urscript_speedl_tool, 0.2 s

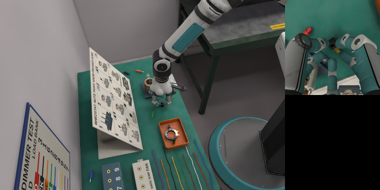R 32 834 625, 0 100 0, -98 0 -22, 31, tips 0 -23 147, 22 -7 147, 13 19 147, -14 19 147, -22 -7 147. Camera 884, -6 78 62, 100 7 0

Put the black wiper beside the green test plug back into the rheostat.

speedl(in_tool([0.000, 0.001, 0.079, 0.00, 0.00, 0.02]), a=5)
rq_move(206)
set_thumb([0.000, 0.000, 0.000])
set_index([0.000, 0.000, 0.000])
set_middle([0.000, 0.000, 0.000])
set_ring([0.000, 0.000, 0.000])
set_little([0.000, 0.000, 0.000])
